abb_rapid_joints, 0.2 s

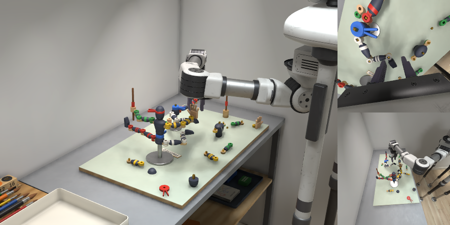R joints -47 96 91 108 84 87 -24, 716 -62 152, 0 0 -100, -60 -80 0, 41. Torso joints 669. Base. Camera -317 1373 866, 59 -71 -38, -77 -64 1
MoveAbsJ [-46.6,96.1,90.7,107.8,84.3,87.5,-24.1], vmax, fine, tool0;
g_MoveTo 41.4;
Set_torso [669.5];
Set_base [0.0,0.0,0.0];

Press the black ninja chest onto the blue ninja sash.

MoveAbsJ [-45.4,94.9,90.5,111.9,85.5,87.8,-15.5], vmax, fine, tool0;
g_MoveTo 55.0;
Set_torso [668.5];
Set_base [-0.1,0.1,0.0];
